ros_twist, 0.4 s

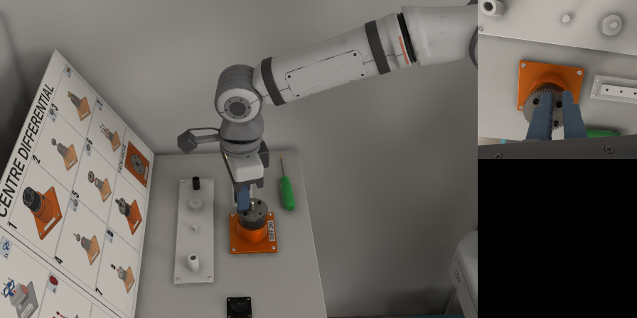R 601 -44 79, 0 0 -100, 25 -97 0, 10. Base. Camera 595 675 794, 1 -76 -65, -100 0 -2

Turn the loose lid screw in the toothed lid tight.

twist: {linear: {x: 0.001, y: -0.004, z: -0.001}, angular: {x: -0.02, y: 0.00, z: -0.14}}
gripper: {position: 0.000}
cmd_vel: {linear: {x: 0.000, y: 0.000}, angular: {z: 0.000}}
